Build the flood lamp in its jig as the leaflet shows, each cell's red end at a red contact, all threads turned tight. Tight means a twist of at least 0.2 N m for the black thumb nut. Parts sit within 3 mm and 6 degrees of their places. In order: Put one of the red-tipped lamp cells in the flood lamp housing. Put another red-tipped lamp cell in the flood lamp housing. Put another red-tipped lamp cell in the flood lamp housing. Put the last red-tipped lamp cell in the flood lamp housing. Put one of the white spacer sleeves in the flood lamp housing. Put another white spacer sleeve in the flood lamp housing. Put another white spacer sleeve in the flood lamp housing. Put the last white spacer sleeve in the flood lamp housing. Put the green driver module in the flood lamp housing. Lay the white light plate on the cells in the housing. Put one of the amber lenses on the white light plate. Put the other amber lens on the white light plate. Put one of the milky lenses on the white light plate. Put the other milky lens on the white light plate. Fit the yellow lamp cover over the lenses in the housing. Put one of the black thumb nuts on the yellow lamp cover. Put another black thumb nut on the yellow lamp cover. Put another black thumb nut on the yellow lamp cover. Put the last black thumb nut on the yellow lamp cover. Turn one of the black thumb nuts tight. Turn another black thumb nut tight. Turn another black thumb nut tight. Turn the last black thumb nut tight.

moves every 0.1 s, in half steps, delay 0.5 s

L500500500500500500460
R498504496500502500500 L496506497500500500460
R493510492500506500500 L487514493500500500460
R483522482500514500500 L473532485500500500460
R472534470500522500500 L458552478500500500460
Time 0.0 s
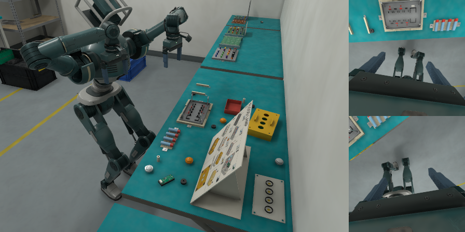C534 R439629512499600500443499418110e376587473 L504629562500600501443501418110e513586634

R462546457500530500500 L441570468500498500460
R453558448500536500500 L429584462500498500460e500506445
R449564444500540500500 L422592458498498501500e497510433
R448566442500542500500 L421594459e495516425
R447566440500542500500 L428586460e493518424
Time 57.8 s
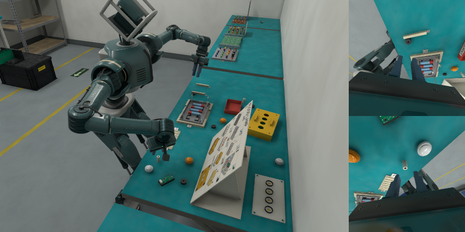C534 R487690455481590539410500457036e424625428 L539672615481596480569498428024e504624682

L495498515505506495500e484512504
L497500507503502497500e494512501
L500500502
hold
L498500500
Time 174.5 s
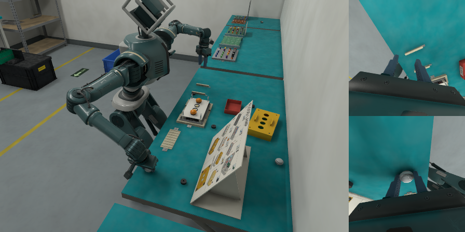C534 R478703442515590541406500534035e411626459 L554670650500600500554500416044e507623708

R553444599e511502493
R557452606e525500484
R558456610502498500500e534500478
R558462612e545498471
R560466611e562496465
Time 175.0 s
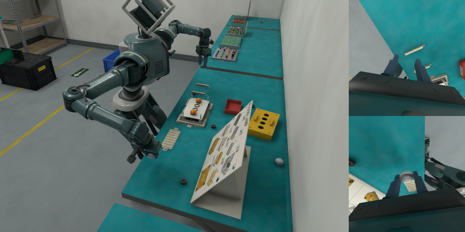C534 R483687451515590540406500534035e408626461 L554670650500600500554500416044e507623708

R560472611
R561476613
R561480615
R564484617
R564490617e646482485
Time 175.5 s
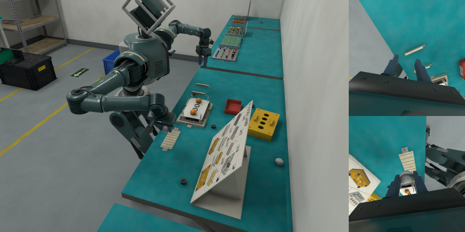C534 R498674479514590540406500534035e415626456 L554670650500600500554500416044e507623708

R564496617502498500500e653478498
R564504617e657478515
R563516615
R561536605
R552556593
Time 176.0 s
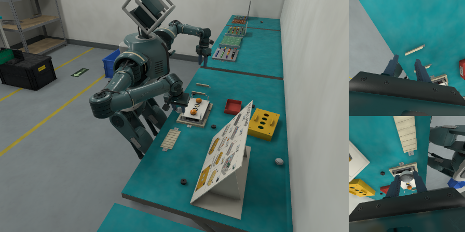C534 R514668509514590541406500534035e442624447 L554670650500600500554500416044e508623708

R538570569500500498500
R526576543
R515566521e529526518
R508548508
R504528501
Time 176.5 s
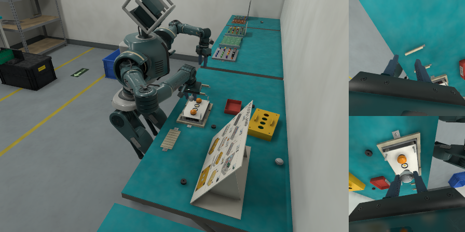C534 R530671539513590541405499532035e482620452 L554671650500600500554500416044e507623708

R502516500
R500508500
hold
hold
hold
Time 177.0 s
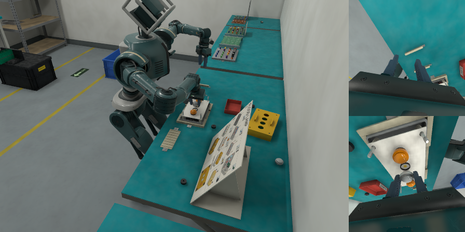C534 R535687550514590541405500532035e496627459 L554670650500600500554500416044e507623708

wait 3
R502504500
R502510500
R502514500
R502516500
R500512500
R498508500
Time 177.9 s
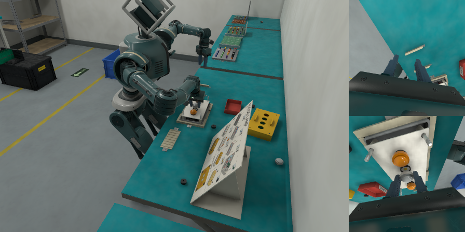C534 R535690550514590541405500532035e497628460 L554670650500600500554500416044e507623708

hold
hold
hold
R500500500 L507502496498496502514
R502502500500500500510 L516504490497490505500
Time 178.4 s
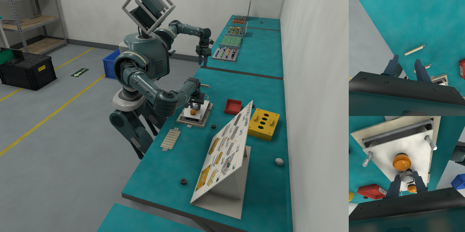C534 R536693550514590541405500532035e497630460 L554670650500600500554500416044e507623708

L532508480495482507500
R500500500 L547512473494474508500
R498488500 L561518463492464510500
R500476500 L572520457490458510500
R500466500500498500500 L578520454488456509500
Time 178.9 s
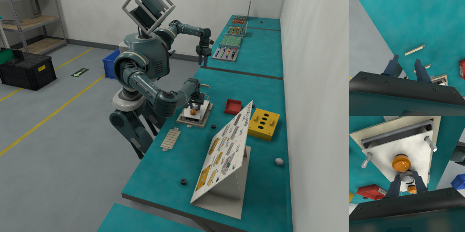C534 R536693550514590541405500532035e497630460 L555671650499600500555500416044e508623708

R497460497498496500500 L578520454486456509500
R490460482494490501500 L568518458487462507500
R480462466491484504500 L558514466489468505500
R466468440485478506500 L544508476492478502500
R453474420482474504500 L529506483494484501500
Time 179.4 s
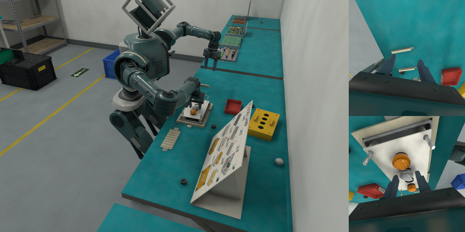C534 R536691550514590541405500532045e497629460 L568674642492599492575501434058e524625702

R448480407482474502500e424476464 L516504490
R445484402482474502500 L507502494498496500500
R444486398482476502500 L503500497500498498500
R443488396484476502500
R443488396486478501500
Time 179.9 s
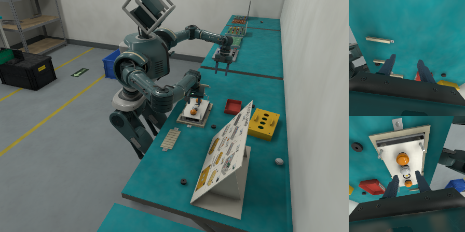C534 R532681542508593536402500521045e492623457 L585679632490597479592501461058e536628695

R443488394486480501500 L500500502500500500500
R443486394486482501500
R445486394485482499500
R445488396485480497500
R446488399485480497500
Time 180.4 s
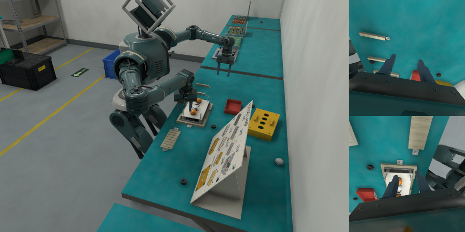C534 R517676516500598522400501498045e467620448 L588679630491597477594500465058e537628694

R453488412485482499500
R463490428487484499500e443514521
R475494446490488500500e461514517
R484496465494492499500e476512512
R491498479496496499500
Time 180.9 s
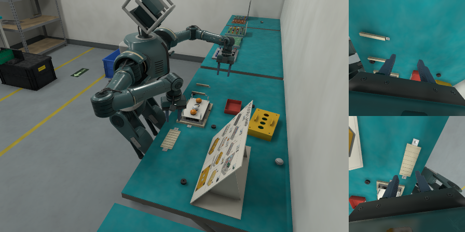C534 R503673489499599510402501480045e437623448 L588679631491597477594500465058e537628694

R495500489
R497500495
hold
hold
hold
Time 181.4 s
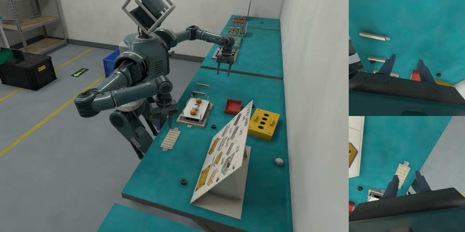C534 R494670472500600501406500467045e422627453 L588679631491597477594500465058e537628694

B500499499
R500500500500498500500 B501496497
B502492495
B503488492
B503484489
B504480486
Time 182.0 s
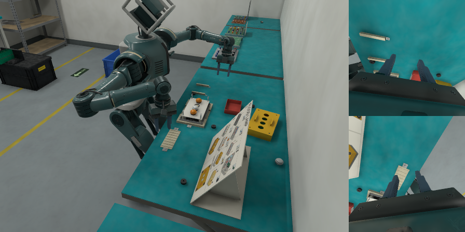C534 R493670470500600500406500467045e421627453 L588679631491597477594500465058e537628694

B505476484
B506472482
B506469480
B506467478
B507466477
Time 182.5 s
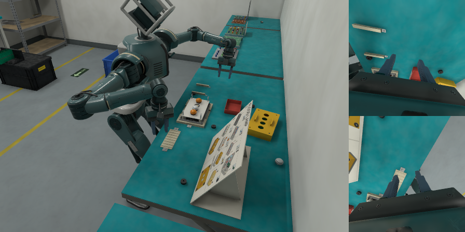C534 R489670463500600500405500469045e417627450 L588679621491597477593500463058e539628687

B507464476
B507462475
B508461474
B508461474
B508461474
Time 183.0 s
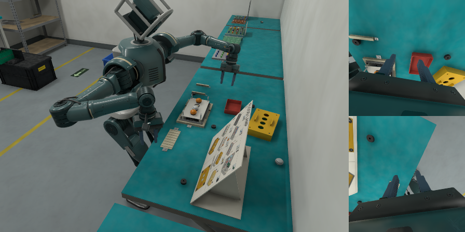C534 R478670445500600500403500476045e406627438 L588679595489597478590500456058e544628666

B507462474
B507463475
B507465476
L500500500 B507467478
B506469479
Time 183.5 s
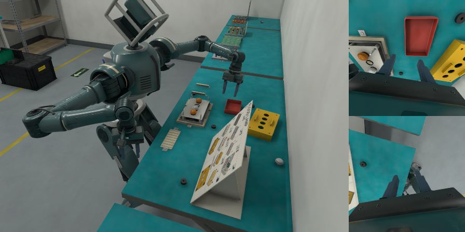C534 R462670424500600500401500485045e389627423 L586679562487597479585500448058e549628637

B505472481
B505475484
R501500502 B505479486
B504482488
B502486491
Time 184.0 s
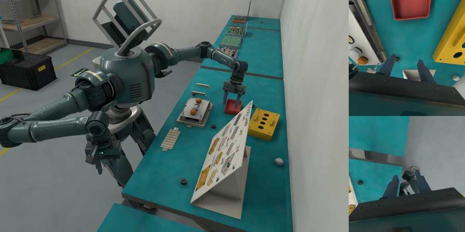C534 R444670405500600500400500494045e372627410 L580679532485597481580500440058e550628609

B502490494
B501495496
hold
hold
hold
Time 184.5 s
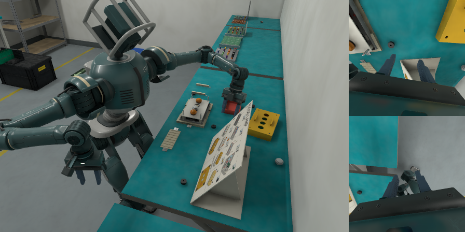C534 R433670394500600500400500500045e360627403 L576679513484597482577500436058e550628591

hold
hold
L509500499498494501500
L519500497497488502500
L537500490493476504500
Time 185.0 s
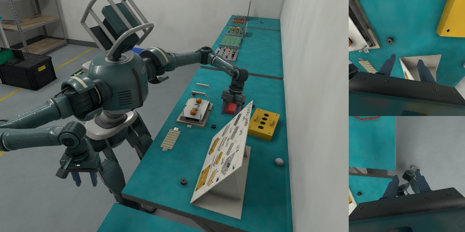C534 R431670393500600500400500501045e357627402 L575679511484597482576500435058e549628587

L553500482488464508500
L570502471484454508500
L580504465484450508500
L585506454481448508500
L582508447479448504500
L579512434479448501500
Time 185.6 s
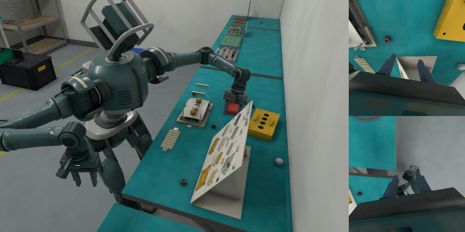C534 R431670393500600500400500501045e357627402 L579679510484596478582500443058e550628586

L574516426483452499500
L569520415483454496500
L565520405484456494500e522512431
L559522400485460495500
L553522399487462494500
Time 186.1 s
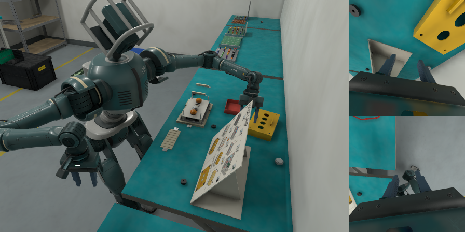C534 R431670393500600500400500501045e357627402 L599680499492590456599501484058e554632579

L544524407490466495500
L534520421490472495500
L524514441492480495500
L517510460495486496500
L511504476496492498500
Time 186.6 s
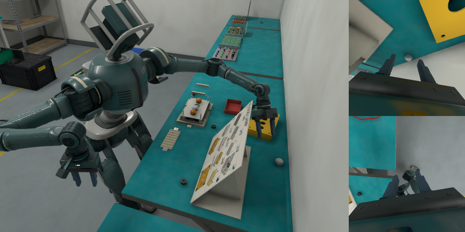C534 R431670393500600500400500501045e357627402 L617685476514582445597500525058e559636562

L505504485
L501502494499498498500
hold
hold
hold
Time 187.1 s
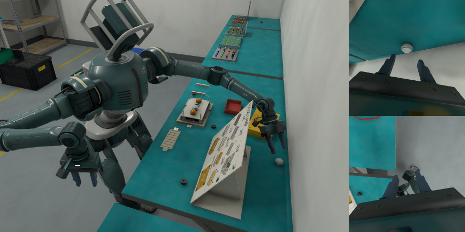C534 R431670393500600500400500501045e357627402 L626690458530577444588500547058e560639544

hold
L501510497
L501520494
L502534492501500502500
L502540492
L501538490
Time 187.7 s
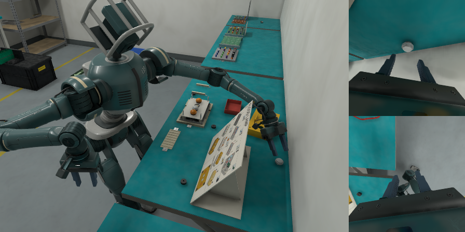C534 R431670393500600500400500501045e357627402 L626691456531576444587500548058e560640543

L503528493
L502518496
L502512499
hold
hold
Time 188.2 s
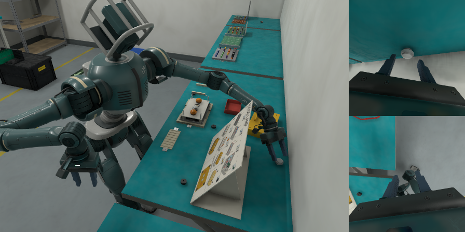C534 R431670393500600500400500501045e357627402 L627698454531577444588500548058e559643539

L502500499500500500460
L502500499500500500460
L500500500500500500460
L500498500500500500460
L501500502500500500463
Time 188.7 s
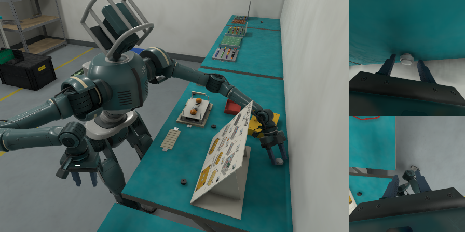C534 R431670393500600500400500501045e357627402 L627702453531577444588500548058e558645536

L500500500
hold
hold
hold
L499488503
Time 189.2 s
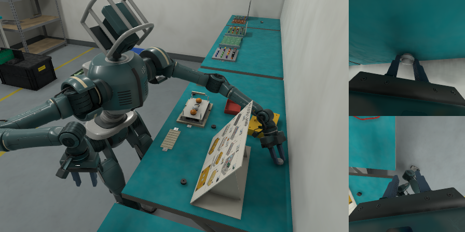C534 R431670393500600500400500501045e357627402 L627702453531577444588500548034e558645536

L495478508500502500500
L485472524500506500500
L473474544501512502500
L461470568501518502500
L447466587501522502500
L437464598501522502500
L434464600499524503500
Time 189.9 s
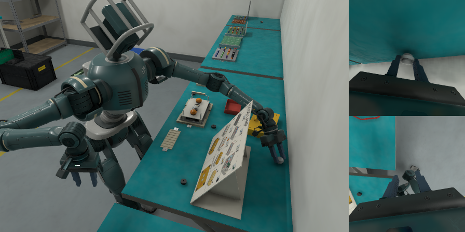C534 R431670393500600500400500501045e357627402 L627699454531577444588500548034e559644538

L432466601499524503500
L429470603499524503500
L426472603501522502500
L426474603501522502500
L426478603499522503500
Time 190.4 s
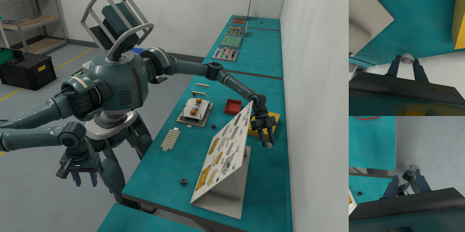C534 R431670393500600500400500501045e357627402 L616691473522577440594500534034e558639564

L426480603499520503500
L426482603501520502500
L426482603502520499500e421454566
L425484606502520499500
L426486606500520500500
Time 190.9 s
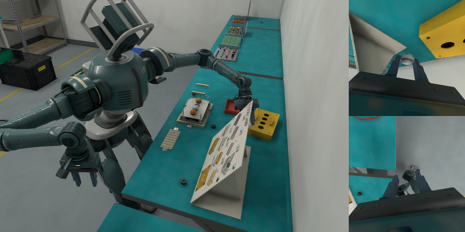C534 R431670393500600500400500501045e357627402 L597683500509578438599501515034e545631592

L422494603500522500500
L418502598502522499500
L411514591502522499500e410478527
L407528577500522500500e416486521
L413538557498520501500e437492513
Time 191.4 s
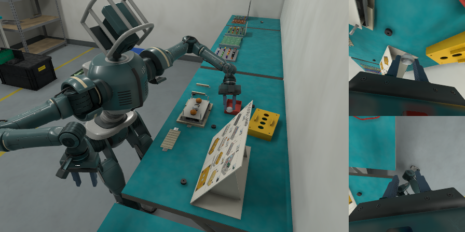C534 R431670393500600500400500501045e357627402 L577678528498578438600500497034e525619612

L426540536498516501500
L444534520498512501500
L463526510498508501500
L479516504498506501500
L491510504
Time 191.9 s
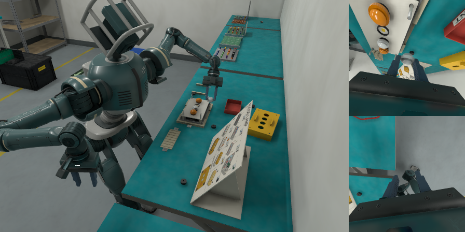C534 R431670393500600500400500501045e357627402 L554680552487578439598500478034e500611620

L497504502
hold
hold
hold
hold
